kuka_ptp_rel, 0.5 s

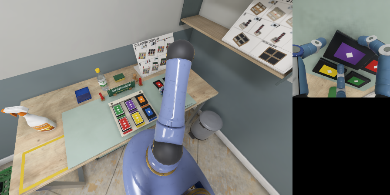R joints 36 44 -4 100 6 37 -47, 431 -307 55, 1 0 -100, 100 4 1, 74, tips 0 -42 147, 41 21 147, -42 23 147. Torso joints 544. Base. Camera 5 116 780, 52 -28 -81, -47 -88 0

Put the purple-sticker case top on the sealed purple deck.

PTP_REL {A1 -11.29, A2 -6.28, A3 -0.90, A4 10.28, A5 -0.22, A6 -3.76, A7 10.69}
GRIP(59.5)
